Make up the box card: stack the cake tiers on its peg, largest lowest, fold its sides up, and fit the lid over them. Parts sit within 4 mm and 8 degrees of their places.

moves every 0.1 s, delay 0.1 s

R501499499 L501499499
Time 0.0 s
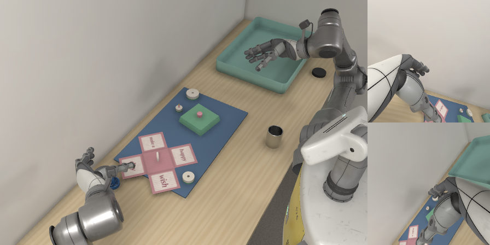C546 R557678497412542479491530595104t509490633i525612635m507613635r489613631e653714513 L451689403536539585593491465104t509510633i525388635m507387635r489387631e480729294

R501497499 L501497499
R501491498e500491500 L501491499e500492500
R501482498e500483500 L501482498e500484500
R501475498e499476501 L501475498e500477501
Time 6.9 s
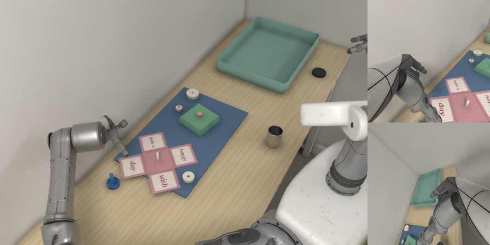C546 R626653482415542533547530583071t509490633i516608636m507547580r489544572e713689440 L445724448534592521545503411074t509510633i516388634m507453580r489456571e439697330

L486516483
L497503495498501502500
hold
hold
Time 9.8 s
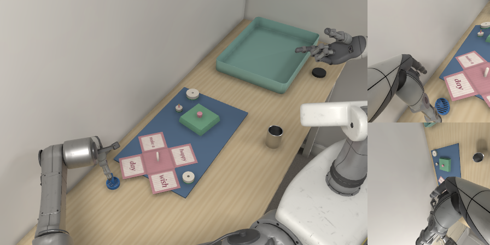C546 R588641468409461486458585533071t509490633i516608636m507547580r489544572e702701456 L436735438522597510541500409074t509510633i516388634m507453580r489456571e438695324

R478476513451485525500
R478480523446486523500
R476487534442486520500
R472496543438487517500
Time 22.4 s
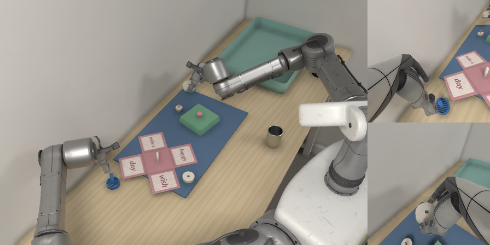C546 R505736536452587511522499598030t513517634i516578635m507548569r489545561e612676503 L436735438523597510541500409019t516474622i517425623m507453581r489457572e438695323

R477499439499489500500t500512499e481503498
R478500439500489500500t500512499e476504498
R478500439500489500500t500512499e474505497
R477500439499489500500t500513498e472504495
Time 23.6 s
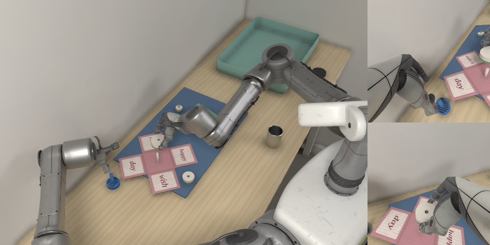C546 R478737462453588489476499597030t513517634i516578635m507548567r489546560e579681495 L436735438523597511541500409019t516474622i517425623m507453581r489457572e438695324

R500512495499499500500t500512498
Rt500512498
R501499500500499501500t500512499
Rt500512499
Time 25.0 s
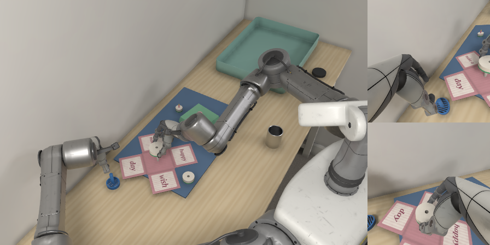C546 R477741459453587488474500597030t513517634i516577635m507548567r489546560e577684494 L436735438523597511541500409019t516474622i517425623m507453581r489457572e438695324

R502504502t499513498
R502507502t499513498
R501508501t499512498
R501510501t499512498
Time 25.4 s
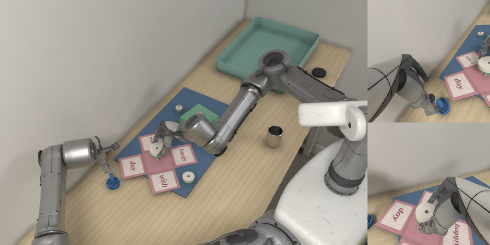C546 R477743460453587488474500597030t513517634i516578635m507548567r489546560e577685494 L436735438523597511541500409019t516474622i517425623m507453581r489457572e438695324

R501513500t499512498
R502517500t499512498
R502521500t499512498e498512497
R502520500t499512499
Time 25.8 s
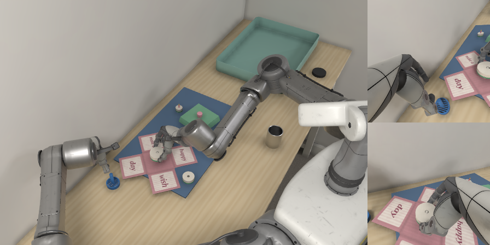C546 R477750460453588487474500597030t513517634i516578635m507548567r489546560e577690493 L436735438523597511541500409019t516474622i517425623m507453581r489457572e438695324

R501514500t499512499
R501508500t499512499
Rt499513498
Rt499513498
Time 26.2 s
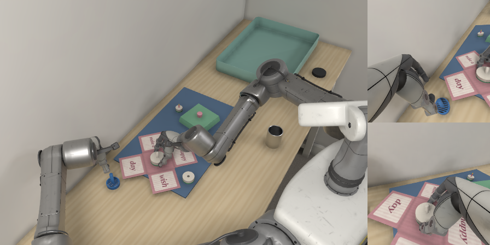C546 R477755460453587488474500597030t513517634i516577635m507548567r489546560e577693492 L436735438523597511541500409019t516474622i517425623m507453581r489457572e438695324

Rt499513498
Rt499512498
Rt499506499i501494499
Rt500500501i500500501
Rt500499500i500501500
hold
Rt500500499i500501499
Rt500499500
R501498499t499496500i500505500m500500501r500500501
Rt499492500i500511500m500499506r500498505
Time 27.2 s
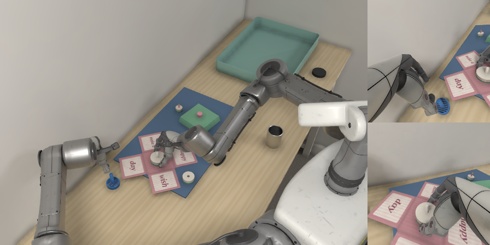C546 R477755460453587488474500597034t513514634i516580635m507548567r489546560e577694492 L436735438523597511541500409019t516474622i517425623m507453581r489457572e438695324

R502492500t499494500i500511500m500498508r500499506
R502482500t500497500m500498508r500499506
R502469500t500501500m500500506r500499506e499480503
R503459498t500502500m500501505r500499505e500473504 L502499500
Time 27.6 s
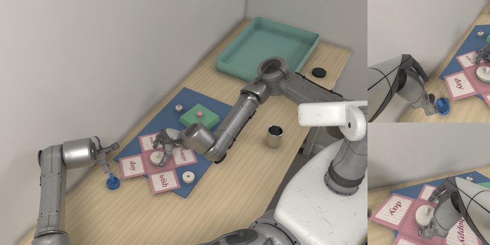C546 R477751460453587487474500597045t512508634i516591635m507546576r489545567e577692493 L436735438523597511541500409019t516474622i517425623m507453581r489457572e438695324

R512458493500499499500e504473505
R527468482500498498500e507479505
R540482473501497498500e511488506
R548495468501497498500e511499505
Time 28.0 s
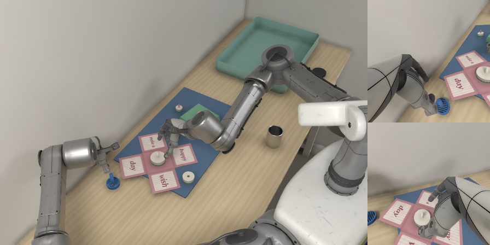C546 R484736455454588487472500596044t512510634i516592635m507547580r489544571e579681495 L436735438523597510541500409019t516474622i517425623m507453581r489457572e438695324

R549506467500497498500e509509503
R547513468500497497500e505513501
R536518475500497498500e504518500 L501499500
R521521486e503519499
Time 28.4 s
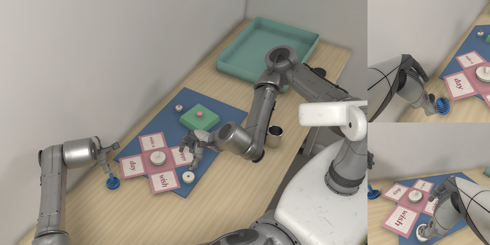C546 R503738442457589486468499595044t512510634i516592635m507547580r489544571e583683496 L436735438523597511541500409019t516474622i517425623m507453581r489457572e438695324

R509518494500499499500e501513499
hold
hold
hold
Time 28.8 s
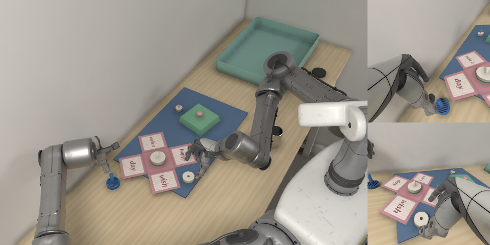C546 R507744440458590486467500594044t512510634i516592635m507547580r489544571e583689496 L436735438523597510541500409019t516474622i517425623m507453581r489457572e438695324

R499505499i500498500
R496512498t501503500i500494500
R495515498
R496514498i500495500
R498514498t501503500i500495500
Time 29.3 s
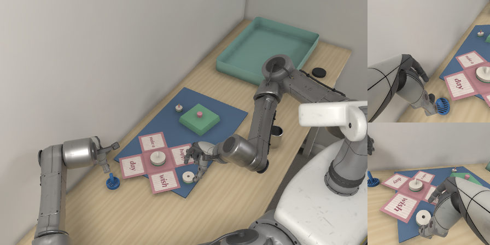C546 R505748439458590485467500594039t512512634i516587635m507547580r489544571e582692495 L436735438523597511541500409019t516474622i517425623m507453581r489457572e438695324

R499513499i500495500
R500512499i500495500
R501510499t500502500i500495500e504512499
R501505500t501503500i500496500e504510499
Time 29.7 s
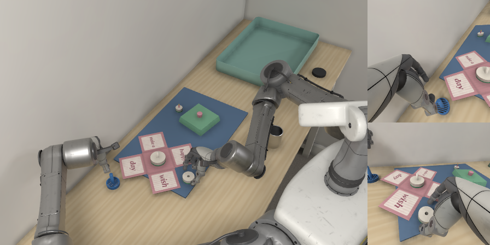C546 R504754439458590485467500594034t513514634i516581635m507547580r489544571e581696494 L436735438523597511541500409019t516474622i517425623m507453581r489457572e438695324

Ri500496500e503505500
R502499500t501504500i500496500
Rt501504500i500496500
Rt501504500i500496500
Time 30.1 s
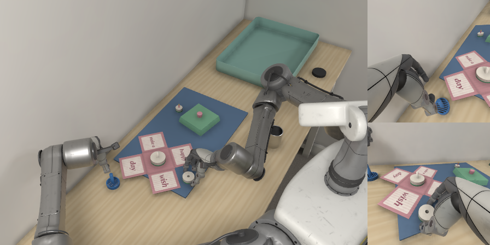C546 R504756439458590485467500594028t513517634i517576635m507547580r489544571e582699493 L436735438523597510541500409019t516474622i517425623m507453581r489457572e438695324

Rt501504500i500496500
Rt501504500i500495500
Rt500503500i500497499
Rt500507499i500493498m500500498r500500498
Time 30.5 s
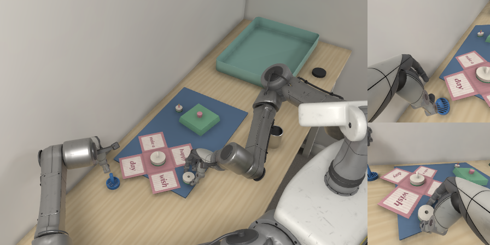C546 R504756439458590485467500594024t514521634i516573636m507547580r489544571e582699493 L436735438523597511541500409019t516474622i517425623m507453581r489457572e438695324

Rt500511498i501490497m500500496r500500497
Rt500512498r500500497
R501498500t501512498i502489498m500500497r500500497
R501489500t501512498m500500497r500500497e502500501
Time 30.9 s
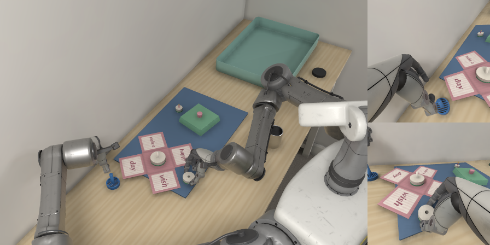C546 R504756439458590485467500594022t514522634i516572635m507547577r489544568e582699493 L436735438523597511541500409019t516474622i517425623m507453581r489457572e438695324

R501478500t500512498m500500497r500500497
R501467500t500512498i501489497m500500497r500501497
R498460502t500512498m500500497r500501497e497474504
R487463510500501500500t500512498m500500497r500501497e497472504
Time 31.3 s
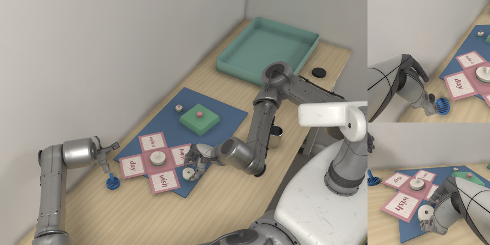C546 R504748439458590485467500594022t514522634i517572635m507548573r489544565e582696494 L436735438523597510541500409019t516474622i517425623m507453581r489457572e438695324

R474470520500502500500t500512498m500500497r500501497e497474503
R463482529500503500500t500512498m500500497e494480500
R458493534500504500500t500512498m500501498r500501499e492489498
R457501535500504500500t500512498m500501498e490497496
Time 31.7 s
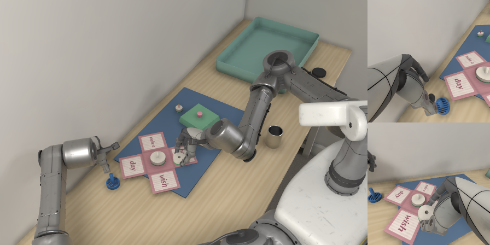C546 R494736446458590486469500595022t514522634i516572635m507548569r489546561e580686495 L436735438523597511541500409019t516474622i517425623m507453581r489457572e438695324

R461505531500504501500t500512498e489500495
R475511521t500512498e493507496
R488515510t500512498e495511496
R498512504501501501500t500512498
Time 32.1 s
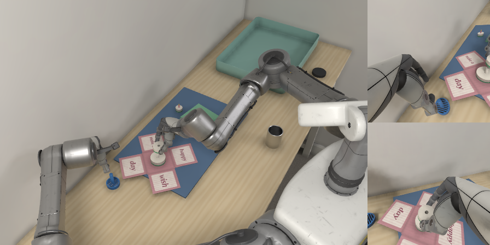C546 R478738459458590488474501597022t514522634i516572635m507549568r489546561e576685493 L436735438523597511541500409019t516474622i517425623m507453581r489457572e438695324

Rt500512498
Rt500512498
Rt500512498
Rt500512498
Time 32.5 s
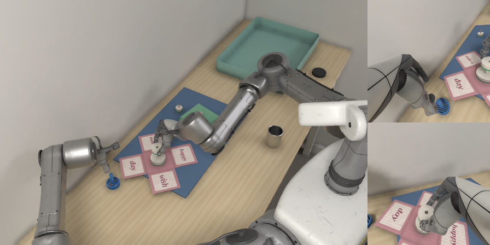C546 R477741460457590489475500597022t514522634i516572635m507549567r489546561e576687493 L436735438523597511541500409019t516474622i517425623m507453581r489457572e438695324

Rt500512498
R501501500t500512498
R501505501t500512498
R501508502t500512498
R501509501t500512498
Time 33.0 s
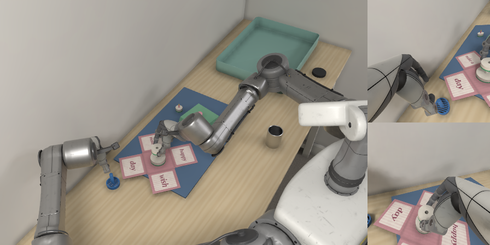C546 R477742460457590489475500597022t514522634i516572635m507549567r489546561e576688493 L436735438523597511541500409019t516474622i517425623m507453581r489457572e438695324

R502510500t500512498
R502514500t500512498
R501515500t500512498
R501513500t500512498
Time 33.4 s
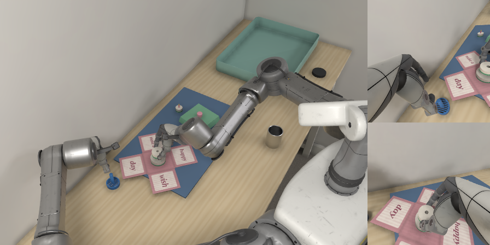C546 R477748460457590489475500597022t514522634i516572635m507549567r489546561e576691492 L436735438523597511541500409019t516474622i517425623m507453581r489457572e438695324

R504507500t500512498
R510503500t500512498e506500503
R515500501t500512498
R517500500t499512498
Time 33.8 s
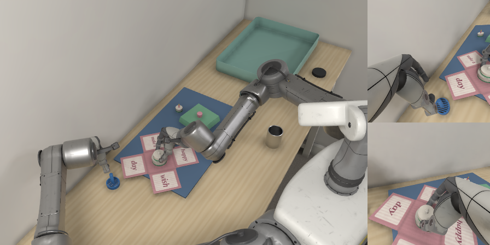C546 R479751460457590489475500597022t514522634i516572635m507549567r489546561e577694492 L436735438523597511541500409019t516474622i517425623m507453581r489457572e438695324

R516500500t499512498
R514500500t499512498
R511500500t499512498
Rt499512498
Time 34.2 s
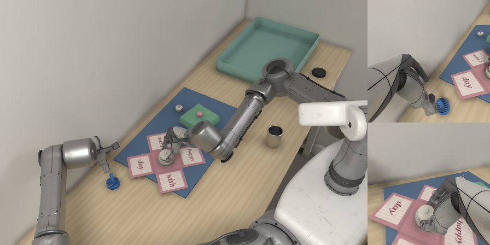C546 R485751460457590489475500597022t514522634i516572635m507549567r489546561e582694494 L436735438523597511541500409019t516474622i517425623m507453581r489457572e438695324

Rt499512498
Rt499512498
Rt499512498
Rt500506499i501495499
Rt500499500i500499500
R502499500i500501500
Rt500499500
R501499500i500501500
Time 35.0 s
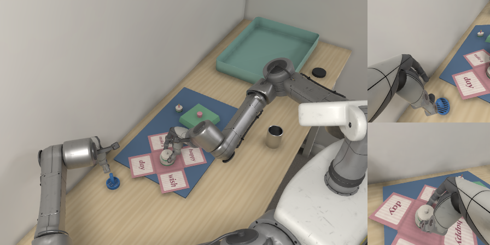C546 R485751460457590489475500597024t514520634i516573635m507549567r489546561e583694495 L436735438523597511541500409019t516474622i517425623m507453581r489457572e438695324

Rt500499500i500501500
Rt499495500i500506500m500500501
R501498500t499492500i500511500m500499506r500498505
R501491500t499495500m500498508r500497507
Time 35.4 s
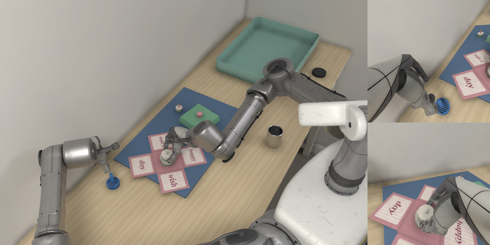C546 R485751460457590489475500597027t513519634i516575635m507549568r489546561e583694495 L436735438523597511541500409019t516474622i517425623m507453581r489457572e438695324

R501478500t500499500m500498508r500497507e498485502
R503467507500502500500t500502500m499500506r500499506e502477505
R506461519500505500500t500503500m499500505e510473508
R510467537499507501500m500501503e521479510
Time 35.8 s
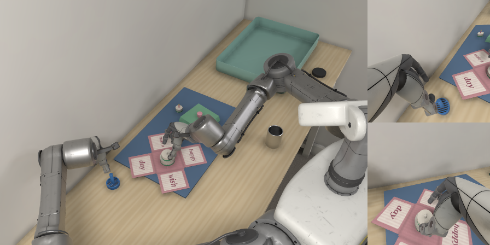C546 R485743462457590490476500597035t513515634i516585635m507546577r489543569e583689496 L436735438523597511541500409019t516474622i517425623m507453581r489457572e438695324

R513483554500510501500t500501500e529487511
R516497564500511501500r500500501e532494510
R516502567500512501500e530497508
R516503567500512502500e527500506
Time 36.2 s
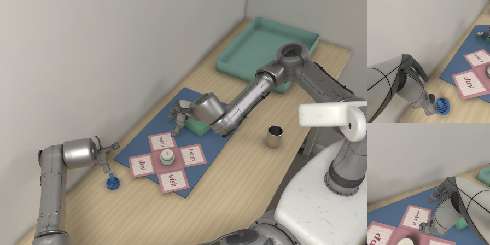C546 R490735482455589495488500599033t513516634i516585635m507547580r489543571e594682500 L436735438523597511541500409019t516474622i517425623m507453581r489457572e438695324

R516504567501512502500e522502504
R516506565501512501500e519502503
R515508564501511501500e513503502
R512513550500509501500
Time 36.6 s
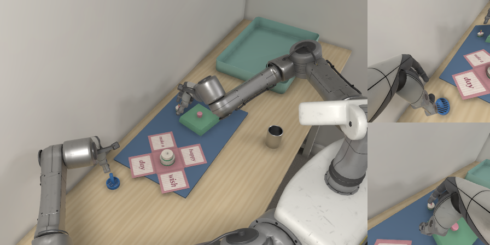C546 R495737510453588502505500600033t513517634i516585635m507547580r489543571e604682502 L436735438523597511541500409019t516474622i517425623m507453581r489457572e438695324

R508518530501506501500
R504518512
hold
R501502499
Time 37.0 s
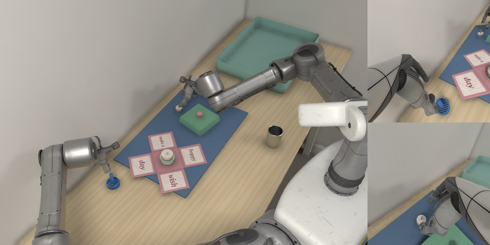C546 R499744525453588507514500599033t513517634i516585635m507547580r489543571e607685503 L436735439523597510541500409019t516474622i517425623m507453581r489457572e438695324

hold
hold
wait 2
R500499499
hold
